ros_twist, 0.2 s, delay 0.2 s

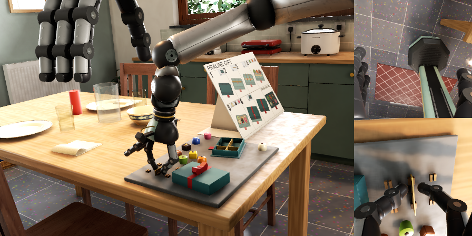R 632 -194 33, 19 -2 -98, 97 -15 19, 13, tips 0 -16 145, 23 102 129, 0 14 147, -23 101 130. L 424 238 388, 0 0 -100, 0 -100 0, 126, tips 0 76 145, 23 -74 147, 0 -74 147, -23 -74 147. Base. Camera 172 562 424, 44 -85 -28, -89 -44 -7

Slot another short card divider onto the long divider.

right_twist: {linear: {x: 0.000, y: 0.000, z: 0.000}, angular: {x: 0.00, y: 0.00, z: 0.00}}
right_gripper: {position: 0.000}
right_thumb: {thumb_x: 0.000, thumb_y: 0.011, thumb_z: 0.000}
right_index: {index_x: 0.000, index_y: 0.000, index_z: 0.000}
right_middle: {middle_x: 0.000, middle_y: -0.011, middle_z: 0.000}
right_ring: {ring_x: 0.000, ring_y: 0.000, ring_z: 0.000}
left_twist: {linear: {x: 0.000, y: 0.000, z: 0.000}, angular: {x: 0.00, y: 0.00, z: 0.00}}
left_gripper: {position: 0.126}
left_thumb: {thumb_x: 0.000, thumb_y: 0.000, thumb_z: 0.000}
left_index: {index_x: 0.000, index_y: 0.000, index_z: 0.000}
left_middle: {middle_x: 0.000, middle_y: 0.000, middle_z: 0.000}
left_ring: {ring_x: 0.000, ring_y: 0.000, ring_z: 0.000}
cmd_vel: {linear: {x: 0.000, y: 0.000}, angular: {z: 0.00}}
